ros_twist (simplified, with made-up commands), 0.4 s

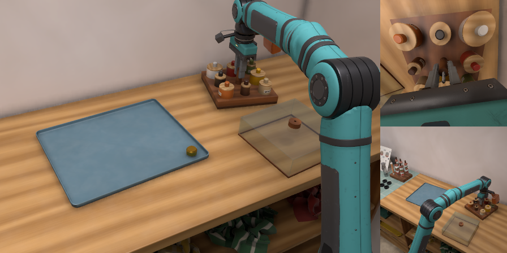R 863 90 75, 0 0 -100, 97 24 0, 21. Base. Camera -353 460 748, 80 -13 -59, -13 -99 4

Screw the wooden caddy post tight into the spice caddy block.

twist: {linear: {x: -0.002, y: -0.002, z: 0.001}, angular: {x: 0.00, y: 0.00, z: 0.01}}
gripper: {position: 0.035}
cmd_vel: {linear: {x: 0.000, y: 0.000}, angular: {z: 0.000}}
